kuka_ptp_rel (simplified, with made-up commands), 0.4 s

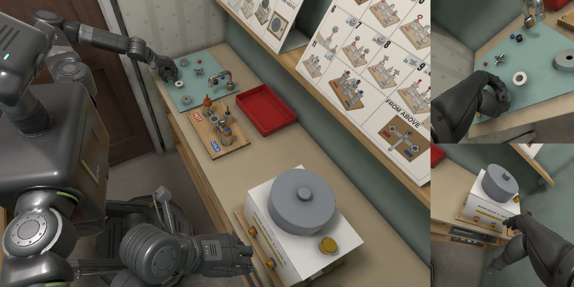R joints 88 82 -59 138 -103 86 -125, 361 -292 237, 0 0 -100, 100 0 0, 96, tips 15 -12 123, 21 106 124, 4 106 125, -13 107 122, -28 104 102. L joints 86 117 -108 120 51 -37 48, 275 554 29, 0 0 -100, -91 -42 0, 22, tips 15 -29 124, 25 -66 125, 6 -66 125, -9 -40 59, -21 -41 54. Torso joints 258. Base. Camera 347 -406 834, 8 56 -82, 99 -17 -2

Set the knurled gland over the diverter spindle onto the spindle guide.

L: PTP_REL {A1 0.09, A2 -0.28, A3 0.04, A4 0.01, A5 -0.14, A6 -0.25, A7 0.30}
L: GRIP(7.1)
L: SET_ring({ring_x -0.9, ring_y -1.7, ring_z -2.6})
L: SET_little({little_x -0.3, little_y -0.9, little_z -2.4})
